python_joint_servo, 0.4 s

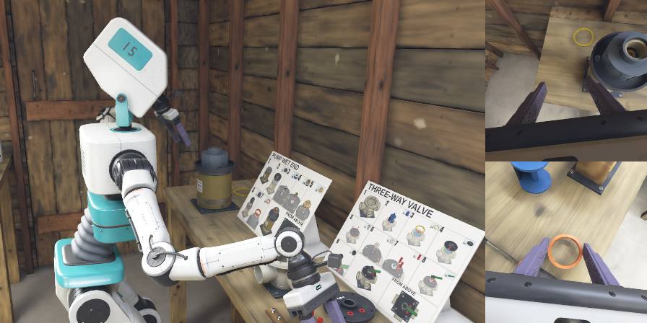R joints -2 61 34 75 -148 81 34, 355 -811 36, 21 -51 -84, -92 -39 0, 70. L joints 133 84 -90 134 -85 104 63, 371 362 262, 50 13 -86, 25 -97 0, 82. Torso joints 283. Base. Camera -159 -1420 656, 40 88 -25, 91 -41 2
right.servo_j([-0.033, 1.068, 0.596, 1.309, -2.575, 1.422, 0.599])
right.gripper.move(0.070)
left.servo_j([2.317, 1.463, -1.574, 2.339, -1.486, 1.807, 1.092])
left.gripper.move(0.082)
torso.move(0.283)
base.move(0.000, 0.000, 0.000)

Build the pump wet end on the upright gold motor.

right.servo_j([-0.046, 1.108, 0.577, 1.574, -2.501, 1.611, 0.708])
right.gripper.move(0.060)
